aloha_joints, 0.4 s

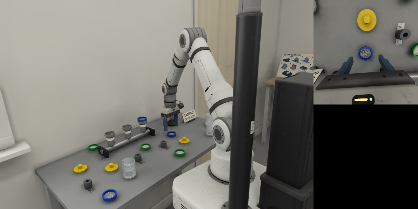R joints 15 37 104 0 40 -24, 576 -138 62, 0 0 -100, -15 99 1, 78. Torso joints 476. Base. Camera -382 613 585, 78 -54 -30, -58 -81 -6
[0.263, 0.638, 1.809, 0.006, 0.699, -0.416, 0.71, 0.476, 0.000, 0.000, 0.000]

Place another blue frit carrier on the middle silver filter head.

[0.262, 0.652, 1.811, 0.004, 0.680, -0.412, 0.71, 0.476, 0.000, 0.000, 0.000]
